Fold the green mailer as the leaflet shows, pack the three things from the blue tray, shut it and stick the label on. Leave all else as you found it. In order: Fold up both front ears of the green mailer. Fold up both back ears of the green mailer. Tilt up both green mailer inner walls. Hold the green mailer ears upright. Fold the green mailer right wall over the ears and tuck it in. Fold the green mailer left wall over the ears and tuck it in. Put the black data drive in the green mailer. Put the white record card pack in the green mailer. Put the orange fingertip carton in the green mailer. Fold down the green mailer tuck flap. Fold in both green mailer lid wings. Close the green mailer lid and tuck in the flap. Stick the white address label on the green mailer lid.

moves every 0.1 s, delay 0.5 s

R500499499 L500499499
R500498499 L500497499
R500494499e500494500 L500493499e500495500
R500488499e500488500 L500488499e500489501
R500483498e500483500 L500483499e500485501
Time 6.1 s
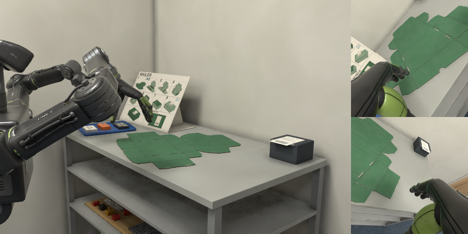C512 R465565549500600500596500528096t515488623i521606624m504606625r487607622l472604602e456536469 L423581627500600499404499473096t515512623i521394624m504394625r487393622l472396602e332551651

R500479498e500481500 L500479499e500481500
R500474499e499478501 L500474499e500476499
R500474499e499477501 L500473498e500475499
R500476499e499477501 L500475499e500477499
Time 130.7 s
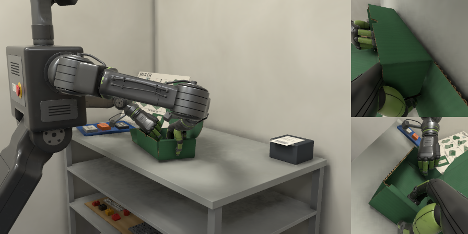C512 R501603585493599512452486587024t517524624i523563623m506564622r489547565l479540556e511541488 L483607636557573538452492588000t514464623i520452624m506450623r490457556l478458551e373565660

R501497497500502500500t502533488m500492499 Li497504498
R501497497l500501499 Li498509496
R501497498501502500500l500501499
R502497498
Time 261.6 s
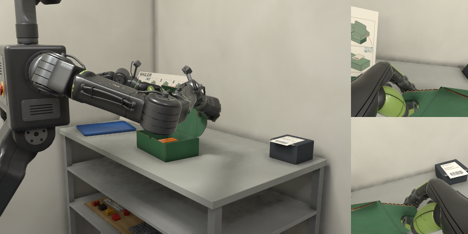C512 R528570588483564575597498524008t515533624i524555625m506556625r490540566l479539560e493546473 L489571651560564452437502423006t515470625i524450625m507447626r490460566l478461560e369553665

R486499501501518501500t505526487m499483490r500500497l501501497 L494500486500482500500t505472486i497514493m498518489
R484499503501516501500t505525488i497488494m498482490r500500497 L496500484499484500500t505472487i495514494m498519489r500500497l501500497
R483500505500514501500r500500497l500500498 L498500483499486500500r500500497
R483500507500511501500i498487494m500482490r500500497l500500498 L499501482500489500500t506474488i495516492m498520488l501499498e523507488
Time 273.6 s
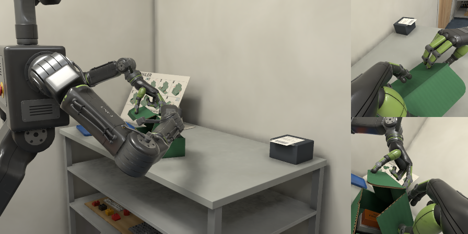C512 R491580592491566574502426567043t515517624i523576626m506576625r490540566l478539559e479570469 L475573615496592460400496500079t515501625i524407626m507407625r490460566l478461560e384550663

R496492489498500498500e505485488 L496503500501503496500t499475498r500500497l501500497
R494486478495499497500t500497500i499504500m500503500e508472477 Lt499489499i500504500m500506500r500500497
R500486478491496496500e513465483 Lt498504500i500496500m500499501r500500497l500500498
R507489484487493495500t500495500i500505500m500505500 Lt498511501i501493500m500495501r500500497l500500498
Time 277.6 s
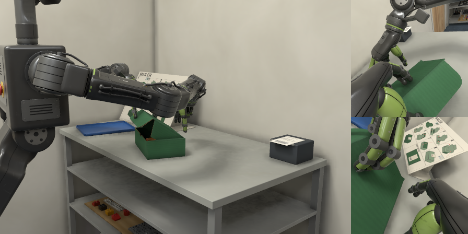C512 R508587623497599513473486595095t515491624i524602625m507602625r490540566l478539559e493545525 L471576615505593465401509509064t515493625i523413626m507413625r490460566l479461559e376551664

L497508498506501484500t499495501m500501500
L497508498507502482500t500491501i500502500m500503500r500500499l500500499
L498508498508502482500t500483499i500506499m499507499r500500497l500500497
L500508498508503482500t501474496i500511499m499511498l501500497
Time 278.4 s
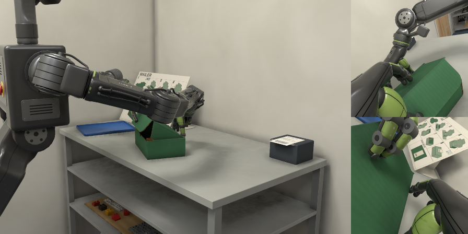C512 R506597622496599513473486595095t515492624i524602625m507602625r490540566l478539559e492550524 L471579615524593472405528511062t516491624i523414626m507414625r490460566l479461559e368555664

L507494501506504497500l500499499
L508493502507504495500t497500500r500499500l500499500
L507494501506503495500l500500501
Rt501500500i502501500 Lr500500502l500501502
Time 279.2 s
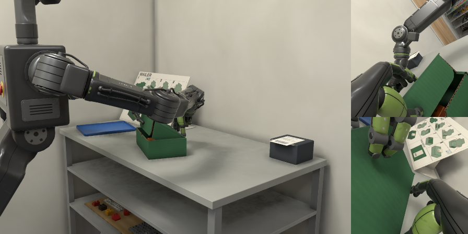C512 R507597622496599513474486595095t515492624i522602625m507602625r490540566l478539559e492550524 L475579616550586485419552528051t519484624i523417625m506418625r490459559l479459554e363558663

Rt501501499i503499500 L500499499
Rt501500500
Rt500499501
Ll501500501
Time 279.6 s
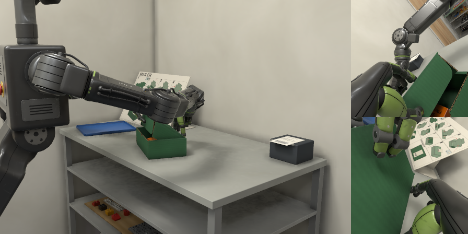C512 R507597622496599513474486595095t515492624i523603625m507602625r490540566l478539559e492550524 L476578616551585486421553530050t519483624i523417625m506418625r490459562l478460556e364558663

R498499498 L501500500
R497499497 L502501501501500499500
R496499497501499500500 L503501502
L502501501501500499500
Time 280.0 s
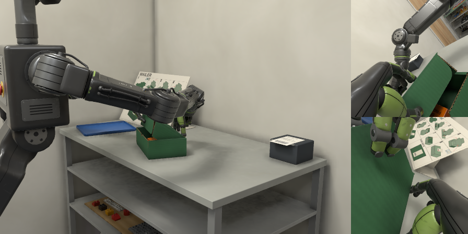C512 R507597623496599513474486596094t516493623i524602625m507602625r490540566l478539559e492550524 L475578615551585486420553530050t518483624i523417625m506418625r490459562l478460556e364558663

hold
R497499499500499500500 Lt497499500
hold
hold
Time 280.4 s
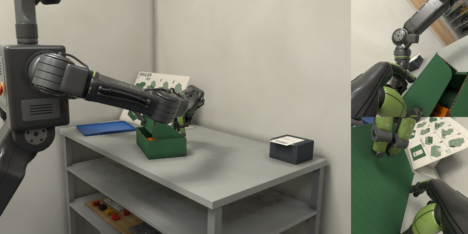C512 R507597622496599513474486596096t515491624i524603625m507602625r490540566l478539559e492550523 L476578616551585486421553530050t518483624i523417625m506418625r490459563l479460557e364558663

R498499498
hold
hold
hold
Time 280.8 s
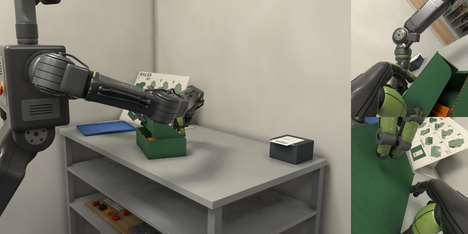C512 R506597622496599514474486596096t515492624i523603625m507602625r490540566l478539559e492550523 L476578616552585487421553531050t518483624i523417625m506418625r490459563l479460557e364558663

hold
hold
Rt501500500i503498501
hold
Rt501499500i503497501
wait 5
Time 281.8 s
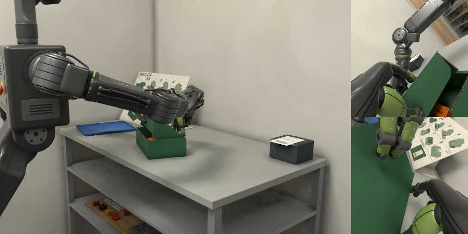C512 R506597622496599514474486596095t515492624i523603625m507602625r490540566l478539559e492550523 L476578616552585487421553531050t518483624i523417625m506418625r490459563l479460557e364558663

Rt501501500
hold
hold
Rt500502501i504498501
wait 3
Rt500499500
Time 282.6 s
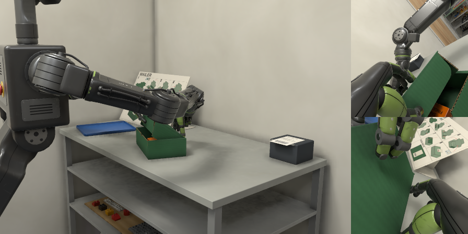C512 R506597622496599514474486596096t515491624i524602625m507602625r490540566l478539559e492550523 L476578616552585487421553531050t518483624i523417625m506418625r490459563l479460557e364558663

hold
Ri503499500
L500500499500500499500
L499503499501500496500
Ri503501500 L497507498502499493500
L497510498502499491500t497495500i500504500m500505500
Ri503502499 L497510497502500491500
Ri503502499 L496510497502500493500t498494499i500504500
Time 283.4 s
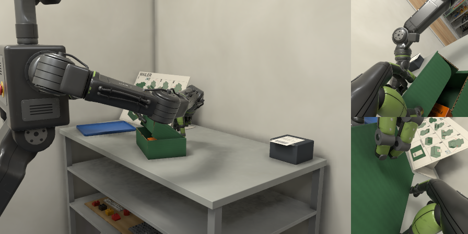C512 R506597622496599514474486596095t515492624i524601626m507602625r490540566l478539559e492550523 L476578616552585487421553531050t518483624i523417625m506418625r490459563l479460557e364558663

L497510497t499494499i500504500m500503500
Ri502503499 L497510497501500500500t499494499
Ri502503498 L497509498501501502500
Ri502504498 L498506498i500505500m500501500l500500499
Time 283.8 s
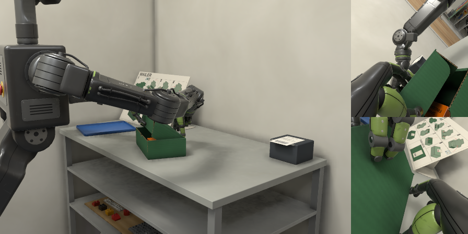C512 R506597622496599514474486596094t515492624i524600626m507602625r490540566l478539559e492550523 L475580616559580489426559531049t517482624i523418625m506419625r490459562l479460557e360563660

Ri502504498 Lr499500499
Ri502505497 L500502499
Ri503506497
Ri503507496 L500502499501500502500t499495500i500504500r500500499
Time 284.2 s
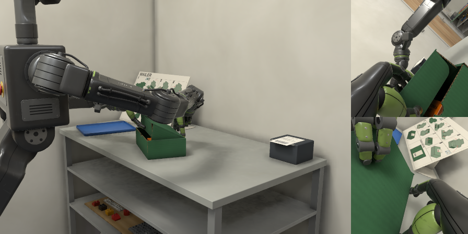C512 R506597622496599514474486596094t515492624i524600626m507602625r490540566l478539559e492550523 L473584615564576490429563532043t517481624i523420625m506424625r490459562l479460557e356567658

Ri503508496 L498502498498498507500t500498500i500501500r501500500
Ri503508496 L497501497496496512500t500501500i500499500m500499500r500500501
Ri502506497 L496501497494495515500t500502500i500498500m500498500
Ri501501499 L496501497494495516500t499499500i500499500m501500500
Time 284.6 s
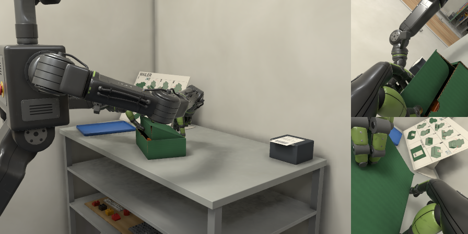C512 R506597622496599514474486595095t515492624i524601626m507602625r490540566l478539559e492550523 L473585615563577490429563533043t517481624i523420625m506425625r490459562l479460556e356566658

Ri501499501 L496501497494495516500t499500500i500498500m500499500
Ri500497502 L496501496494496515500
Ri500496502 L495504496495497512500i500499500
Ri500498502 L496506497497498508500t500499500i500504500m500503500
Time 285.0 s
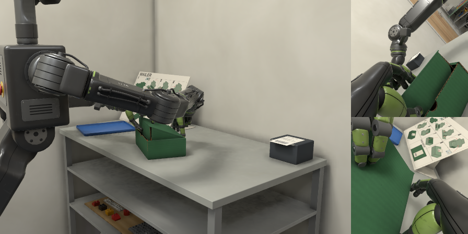C512 R506597622496599514474486595096t515492624i525607623m507602625r490540566l478539559e492550523 L472586614554583489421555527047t518483625i523419625m506423625r490459562l479460556e357566659

Ri500498501 L497509498m500505499
Ri499498501 L497511498501501501500
L498512498m501506499
L499512499501501499500m501506500
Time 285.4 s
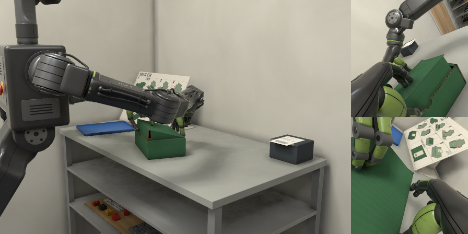C512 R506597622496599514473486595096t515492624i525606623m507602625r490540566l478539559e492550523 L469587613536592483409538517050t517483625i523417625m505420625r490459562l479460556e362564660

L499511499501501499500m500506500
L498510499501501499500m500505500
L499507499
hold
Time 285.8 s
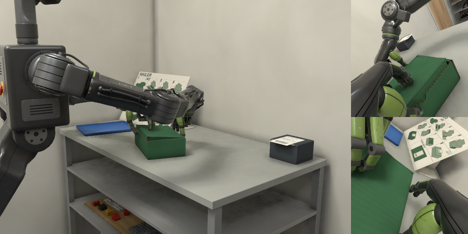C512 R506597622496599514473486595096t515492624i524603625m507602625r490540566l478539559e492550523 L468591613531593483407534516047t517482625i523421625m505420625r490459562l479460556e363564660

L499506499
hold
R500497499 L499505499t500503500i500498500m500502501
R502485499 L499495499499498502500m499501501
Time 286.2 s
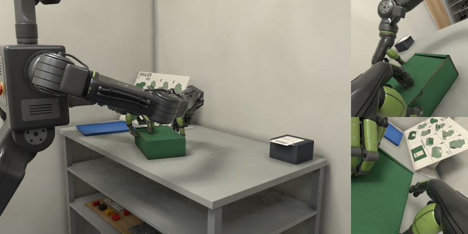C512 R506597622496599514473486595096t515492624i524603625m507602625r490540566l478539559e492550523 L468594613534593483409537518046t517482625i523421625m506423624r490459562l479460556e361565659

R506471499500499499500t500502500i500497500m500498500 L499483499499496501500
R506467498t500505501i500497501 L499473500500495500500t500502500m499499500
R503470497t500504500i500496500m500497500 L497470502501495502500t499502500m500496500r500500502l500500502
R498476496t500504500i500495500m500495500 L495472507503494505500t498502500m501496500
R494481496t500507500i500492500m500490500 L494475511506494508500t498500500i500502500m501499500r500500502
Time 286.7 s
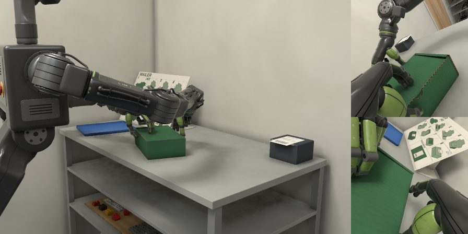C512 R506596622496599514473486595096t515492624i524603625m507602625r490540566l478539559e492550523 L468594613534593483409537517047t517484625i523420625m506422625r490459562l479460556e361566659

R492486496t500505500i500499500m500497500 L493477514508493511500r500500502l500500502
R492488496t500516501i499494501m500493500r500501498l501501498 L493478514508493512500
R494493497t500503500i500496500m500496500r500500501l501500500 L495486509505496508500
Ri500497499r500500501
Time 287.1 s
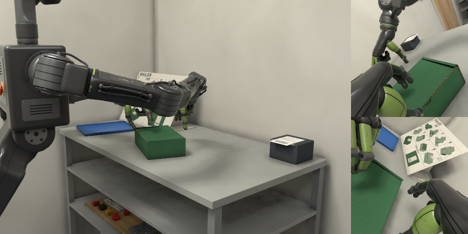C512 R508583622497599514472486595087t515496625i524598626m507600625r490540566l478539559e494544523 L467584614533594486407534511051t517486625i523419625m505421625r490459563l479461557e363564660

Ri500499499 L499499500
R499499499t500507500i500499500m500495500r500500499
Rt500499499i500499500m499500500r499500500
Rm500501500
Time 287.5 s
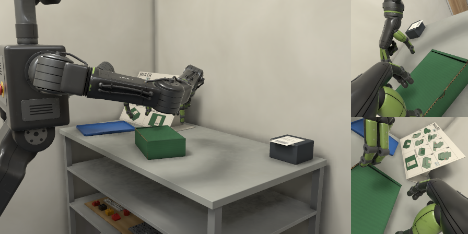C512 R505578621497599514472486595069t515507625i523592626m507591625r490541565l479539558e495542521 L464575621519598499402519504050t515486625i523421625m506421625r490459565l478461559e369557663

hold
R500498498t500498500 L500499498
hold
hold
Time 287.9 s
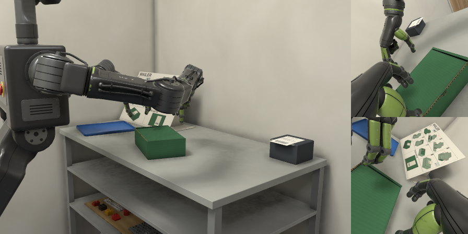C512 R505577621497599513472486595065t515508625i524589625m507587625r490540566l479539559e495542520 L464575622517598499402517504050t515486625i523421625m506421625r490459566l478461559e370556663

hold
Ri500501500
Rt500497501i498505501m499488497
Rt500491500i495511500m498469484
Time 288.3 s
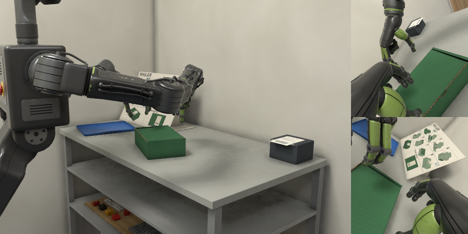C512 R505577620497599513472486595070t515504624i524589625m507589625r490540566l479539559e495542520 L464575621518598499402518504050t515486625i523421625m506421625r490459566l478461559e371556663

Rt501487499i494513499m499461465
Rt501488498i494511498m501469455
hold
Rt500496499m501496485
Rm500499495
Rm500500498
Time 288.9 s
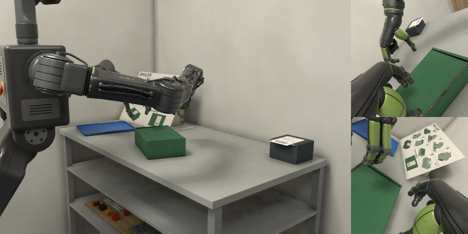C512 R505577620497599513472486595068t515498625i520598626m505566615r490540566l479539559e495542520 L464575621518598499402518504050t515486625i523421625m506421625r490459566l478461559e371556663

B500498503
B499490514
B499479530
B499472541
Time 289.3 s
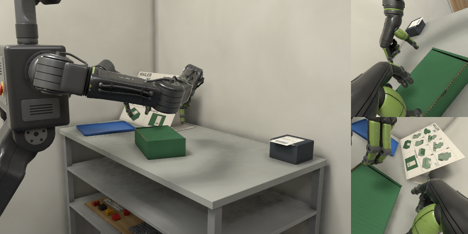C512 R505577620497599513472486595070t515488623i516604624m506543576r490540566l479539559e495542520 L464575621518598499402518504050t515486625i523421625m506421625r490459566l478461559e371556663

B499472540
B498480528
hold
hold
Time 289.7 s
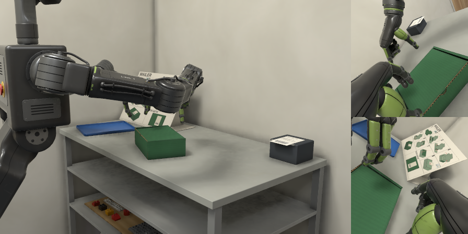C512 R504577622496599513470487594071t515488623i516604624m506543574r490540566l479539559e497542521 L462575622518598500402518501050t515486625i523421625m506421625r490459566l478461559e369556662

hold
hold
hold
hold
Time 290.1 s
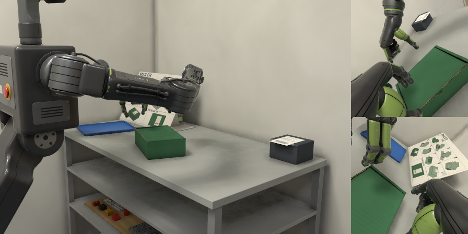C512 R502577623495599513460486591071t515488623i516604624m506543574r490540566l479539559e504542524 L460575619517598502402517491050t515486625i523421625m506421625r490459566l478461559e362556650

hold
hold
hold
hold
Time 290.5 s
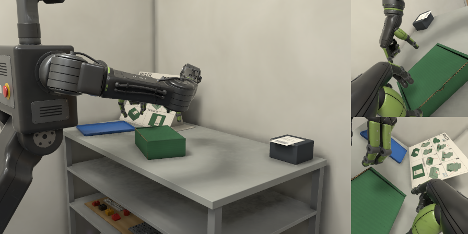C512 R500577625495599513460487591071t515488623i516604624m506543574r490540566l479539559e503542524 L459575621518598501402518491050t515486625i523421625m506421625r490459566l478461559e361556650

hold
R516497486502507500500t500504501i500498500
R532495474504514499500t500507501i500495501
R538495469505517499500i500495501 L502499498500502500500
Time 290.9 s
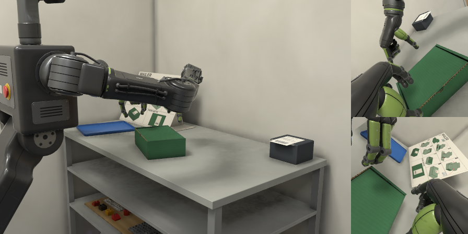C512 R501577624495599513461486591071t515488623i516604624m506543574r490540566l479539559e503542524 L459575620517598502402518491050t515486625i523421625m506421625r490459566l478461559e362556650

R537495470505517499500t500510502i500496501m500500499r500500499 L504499499501504500500
R537496471505517499500t499505501i499502499m500501500r501500500 L507500503501507501500t500492499i500504500m500504499
R536496472505517499500t499506500i499497498m500500501e505498465 L510501506500511502500t500495500m500505500
R536496472505517499500m500500501e504495467 L514502508501514502500t500495500i500505500
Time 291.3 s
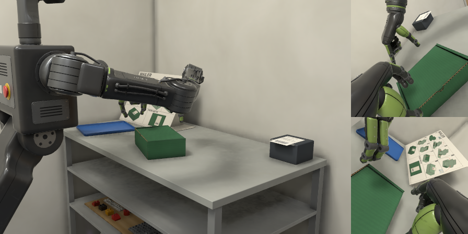C512 R505577621496599515467485593068t515490623i516601625m506543574r490540566l479539559e505542521 L459575621518598501402518491050t515486625i523421625m506421625r490459566l478461559e362556650

R536495472505516498500t500503499i500496498e502497471 L517501508501517502500t500496500i500502500
R536496471505516498500t500505500 L517501509501518502500t501485497i500508499m500506498r500500498l501500498
R535496471505517499500t500506500i500495500 L517501509501518502500t500496500i500505500m500505500r500500501l501500500
R535495472504517499500t500506500i500494500 L517502509501518502500t500498500i500504500
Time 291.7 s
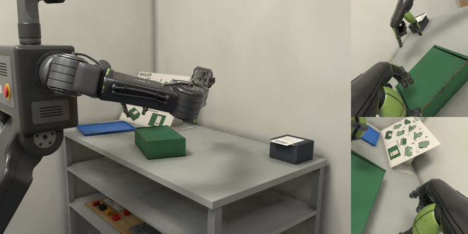C512 R522575609503597523492478597055t515499625i515594627m506544574r490540566l479539559e509543504 L462575621516599501401516499044t515482624i523423625m506423625r490459566l478461559e362555650

R535495473504517499500t500505500i500494500 L517502509501518502500t499501501i500503500m500503501
R535496473505517499500t500505500i500494500 L517502509502518502500i500504500m500504500
R535496472505516499500t500510500i500495500 L517502509502518502500t500497500i500504500m500505500
R535496472505516499500t500504500i500495500 L517501509501518502500t500497500i500504500m500504500
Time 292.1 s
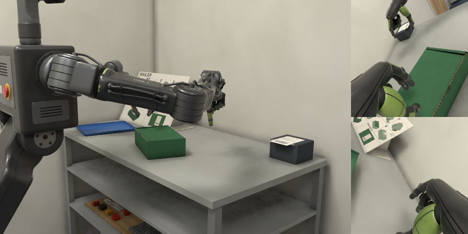C512 R538574597511595528516470594047t515504624i515590625m506544575r491540566l479539559e510542490 L469577625512599499404512525028t516472623i523429625m506429624r490459565l479461558e368553651

R535496472504517498500t500508500i500495500 L517501509501518502500t500497500i500504500m500504500
R536495473504517498500t500502500i500495500e498500492 L517502509502518502500t500497500i500504500m500505500
R535495473505517499500t500508500i500490500e498500493 L517502509502517502500t500497500i500504500
R535495473505517499500t501505499i501494499m500500499e498502496 L517502509501517502500t500497500i500504500m500505500
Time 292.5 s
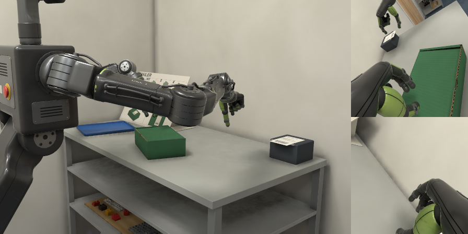C512 R554572585520593531539463585037t515511624i515582625m506544575r491540566l479539559e509542480 L477578629508600498414508550024t515473624i523434625m506433625r490459566l479461559e379551650

R532496475504516499500t502516497i502484497m500500497r499500498l500501498 L515502508501517502500t500497500i500504500m500505500
R519497485502510499500t500503500i500497500m500500499r499500500l500500501 L509501505501511501500t500502500i500504500m500505500
R505498495t500501501m500500501l500500501 Li500505500m500505500
Rt500502500i500498500m500500501l500500501 Li500505500m500505500
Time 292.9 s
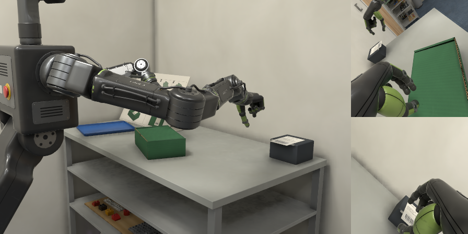C512 R571570573530590531558457570026t515518624i515576625m506544575r491540566l479539559e507542474 L485579633504600497430504572015t515469624i523439625m506439625r490459566l479461559e394548646

R497498501500500499500t501517495i502483495m500500498r500501498l500500498 Li500505500m500504500
Rt500504499i500496499m499500500r501500500l501500500 Lt500493499i500503499m500502499r500500499
Rt499494502i498507502m500500501r500500501l500500501 Lt501482495i498507497m499506496r500500497l500500498
Lt500496500i500501500m500501500r500501500l500501500
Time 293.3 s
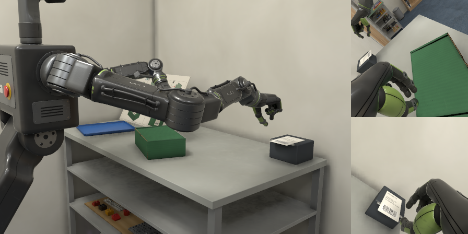C512 R583570564536589530569453556011t516528623i516565624m506544573r490540565l479539559e507543473 L491581636501600498446502584008t515467624i523444625m506445625r490459566l479461559e409541638

Ri499507502 Lt500500501
R497498501 L497498500t500501502r500500501l500500501
R496497502 L496498501t500498501
R497498501 Lt500496500
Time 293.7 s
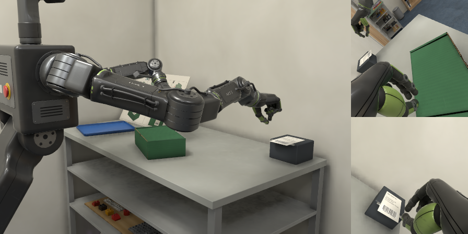C512 R583569565537588530568453556000t516536622i517558623m506543573r490540565l479539559e507543473 L491581636501600498445502584001t515466624i523449625m506449625r490459566l479461559e409541639

Lt500495500
Lt501491497i499505498m500504498
Lt502479491i497511496m499510495r500500497l501500498
R499504500503501497500 Lt501486494i498508497m499507496
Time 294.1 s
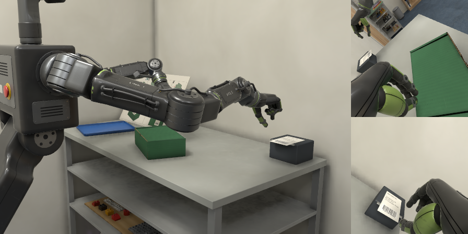C512 R583570565537588530568453556014t515526625i515567626m506544574r490540566l478539560e507543473 L491580636501600498445502584000t515462624i523450625m506450625r490460566l479461559e409541639

R500513501508501491500 Lt500496499i499503499m500502499r500500497l501499497
R501521503511500486500 Lt500499500i500502499m500501500r500500497l501500497
R501523503512500485500 Lt500499499i500501499m499500500r500500497l500500498
R501523503512500485500 Lm499500500r500499498l500500498
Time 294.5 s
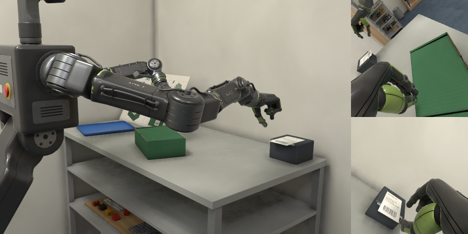C512 R583570565537588530568453556014t515526625i515567626m506544574r490540566l478539560e507544473 L490580637501600498445502584000t515458624i524450625m506450625r490460566l478461559e408541639

R501524503512500485500 Ll500499499
R502524502512501485500 Lt500497499m501501499
R503525500511502485500
R506527503508502488500
